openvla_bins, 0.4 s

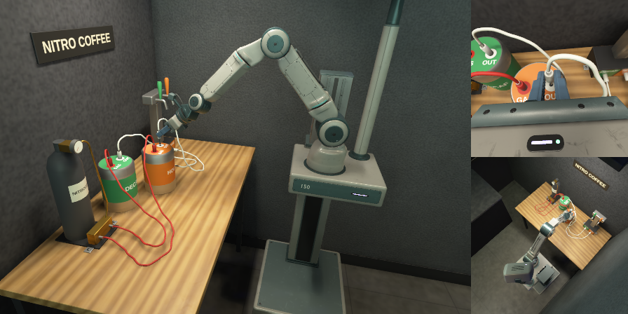R -309 -99 1252, -78 48 41, 20 -44 88, 14. Base. Camera 738, 4 -89 -45

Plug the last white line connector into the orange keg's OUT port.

128 134 132 128 128 128 1 128 128 128
